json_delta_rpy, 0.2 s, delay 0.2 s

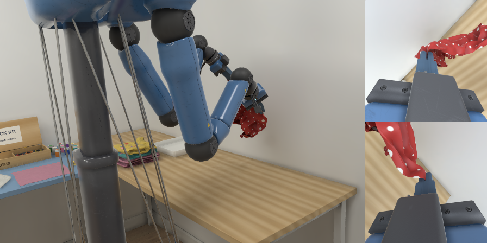R 551 28 1118, 67 38 -64, 74 -40 53, 2. L 550 209 1233, 70 -7 -72, -59 -63 -51, 2. Base. Camera -304 -1041 1368, 42 88 -20, 89 -44 -7

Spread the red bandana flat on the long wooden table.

{"right": {"position": {"x": 4.6, "y": -4.9, "z": 10.6}, "rotation": {"roll": -5.8, "pitch": 0.0, "yaw": 2.3}}, "left": {"position": {"x": -2.1, "y": 3.2, "z": -11.5}, "rotation": {"roll": 5.2, "pitch": 1.3, "yaw": -3.1}, "grip": 0.00}}
